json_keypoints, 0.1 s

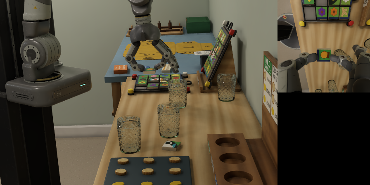R 384 238 129, 7 4 -100, 87 48 8, 35, tips 0 -31 158, 30 99 174, 0 28 161, -30 99 174. Base. Camera 1367 -1140 563, -58 76 -30, 81 59 -6
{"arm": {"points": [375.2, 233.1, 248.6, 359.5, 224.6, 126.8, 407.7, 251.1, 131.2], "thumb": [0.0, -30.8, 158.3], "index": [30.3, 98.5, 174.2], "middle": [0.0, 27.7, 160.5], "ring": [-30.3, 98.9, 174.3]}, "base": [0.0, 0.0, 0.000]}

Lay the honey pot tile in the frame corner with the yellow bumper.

{"arm": {"points": [335.6, 264.8, 242.0, 326.3, 259.3, 120.8, 361.1, 279.7, 123.9], "thumb": [0.0, -19.3, 152.8], "index": [30.3, 96.2, 175.3], "middle": [0.0, 8.8, 151.5], "ring": [-30.3, 96.2, 175.6]}}
